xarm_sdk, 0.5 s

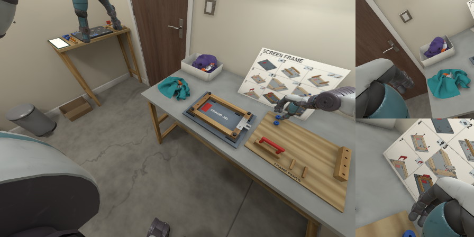R 891 -281 52, 0 1 -100, 94 35 0, 38, tips 22 29 153, 33 87 155, 9 87 155. L 540 517 446, 0 0 -100, -100 0 0, 119, tips 21 13 152, 30 -130 154, 6 -130 154. Base. Camera 197 34 601, 55 29 -78, 46 -89 0
right.set_servo_cartesian([891.2, -281.0, 52.2, -179.9, -0.3, 110.3])
right.set_gripper_position(272)
right.move_thumb(21.6, 28.7, 153.5)
right.move_index(33.3, 87.2, 154.9)
right.move_middle(9.0, 87.1, 154.7)
left.set_servo_cartesian([540.5, 516.5, 446.0, -179.9, 0.0, -90.0])
left.set_gripper_position(850)
left.move_thumb(21.4, 13.5, 151.9)
left.move_index(29.9, -129.6, 153.6)
left.move_middle(5.7, -130.1, 154.5)
base.move(0.0, 0.0, 0.0)

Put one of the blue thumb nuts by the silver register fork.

right.set_servo_cartesian([889.2, -284.4, 29.2, -180.0, 0.2, 110.3])
right.set_gripper_position(174)
right.move_thumb(21.8, 35.6, 153.5)
right.move_index(33.3, 78.6, 154.9)
right.move_middle(9.0, 79.2, 154.7)
left.set_servo_cartesian([540.8, 517.2, 445.5, -179.9, 0.0, -90.0])
base.move(0.2, 0.2, 0.0)
